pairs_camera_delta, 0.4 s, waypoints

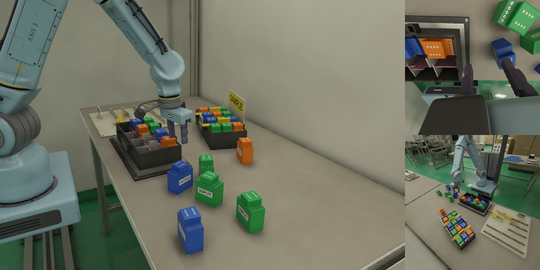R -87 -2 843, 4 91 40, 67 27 -69, 48. Base. Camera 441, 1 -93 -38

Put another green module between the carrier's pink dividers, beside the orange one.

position x=+88 y=+59 z=-111 rotation rx=-2.3 ry=-8.8 rz=-0.6 | base forward=+0 left=+0 turn_left=+0.0
